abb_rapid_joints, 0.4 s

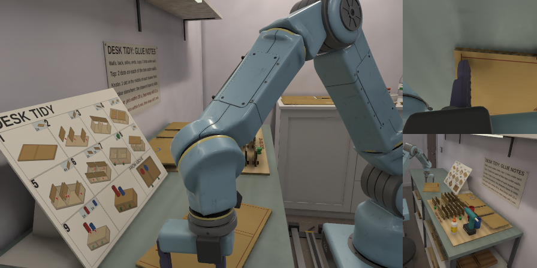R joints -22 28 24 105 -27 61 -56, 426 305 884, -6 0 -100, 100 -1 -6, 72. Torso joints 404. Base. Camera 374 657 1205, 19 -95 -26, -98 -19 -3
MoveAbsJ [-21.5,28.4,23.6,104.7,-27.1,60.6,-56.0], vmax, fine, tool0;
g_MoveTo 71.9;
Set_torso [404.5];
Set_base [0.0,0.0,0.0];

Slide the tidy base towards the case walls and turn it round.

MoveAbsJ [-21.7,29.3,23.2,105.3,-27.0,58.9,-54.8], vmax, fine, tool0;
g_MoveTo 72.0;
